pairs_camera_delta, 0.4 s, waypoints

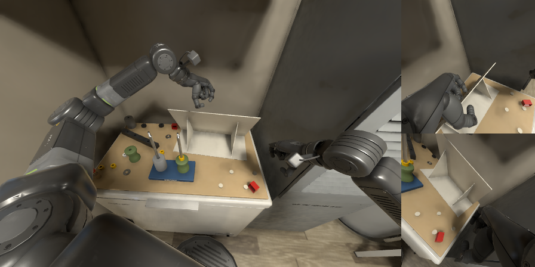R 269 109 474, 0 72 70, -17 -69 71, 26, tips 16 18 107, 17 75 108, 6 43 74, -10 40 66, -21 39 60. L 25 -112 529, 30 83 48, -62 55 -56, 20, tips 17 -22 107, 17 -72 108, 6 -44 74, -10 -40 66, -22 -39 59. Base. Head 23 44. Camera 1482, 0 -72 -70

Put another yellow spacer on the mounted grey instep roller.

R: position x=+0 y=+0 z=+0 rotation rx=+0.0 ry=+0.1 rz=+0.0 grip=+1 thumb thumb_x=+0 thumb_y=+0 thumb_z=+0 index index_x=+0 index_y=+0 index_z=+0 middle middle_x=+0 middle_y=+0 middle_z=+0 ring ring_x=+0 ring_y=+0 ring_z=+0 little little_x=+0 little_y=+0 little_z=+0 | L: position x=-140 y=+27 z=+4 rotation rx=-10.1 ry=+13.4 rz=+16.2 grip=+1 thumb thumb_x=+1 thumb_y=+0 thumb_z=+0 index index_x=+1 index_y=+0 index_z=+0 middle middle_x=+0 middle_y=+0 middle_z=-1 ring ring_x=+0 ring_y=+0 ring_z=+0 little little_x=+1 little_y=-1 little_z=-1
